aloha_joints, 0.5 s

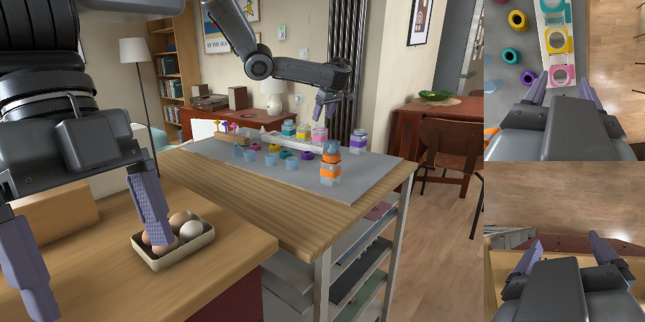R joints -12 -8 20 130 -12 -97 -10, 385 -341 279, 33 -9 -94, -2 -100 9, 94. L joints 8 30 25 60 72 -94 45, 242 703 158, -32 18 -93, 48 88 0, 63. Torso joints 715. Base. Camera 588 -433 436, -52 77 -37, 84 53 -7
[0.132, 0.518, 0.438, 1.049, 1.261, -1.643, 0.794, 0.67, -0.201, -0.146, 0.351, 2.273, -0.214, -1.689, -0.176, 1.00, 0.715, 0.000, 0.000, 0.000]

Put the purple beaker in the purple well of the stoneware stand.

[0.180, 0.353, 0.696, 1.229, 0.773, -1.428, 0.316, 0.76, -0.202, -0.145, 0.350, 2.274, -0.214, -1.689, -0.174, 1.00, 0.715, 0.000, 0.000, 0.000]
